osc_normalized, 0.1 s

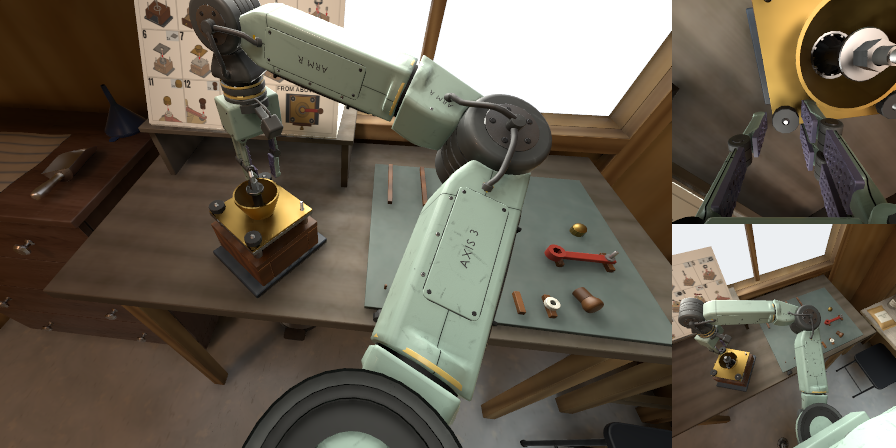R 657 204 135, -1 0 -100, -72 70 0, 34. Base. Camera 234 10 487, 66 9 -75, 13 -99 0

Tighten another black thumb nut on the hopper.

[0.000, 0.000, 0.000, 0.004, -0.004, 0.035, 0.99, 0.000, 0.000, 0.000]
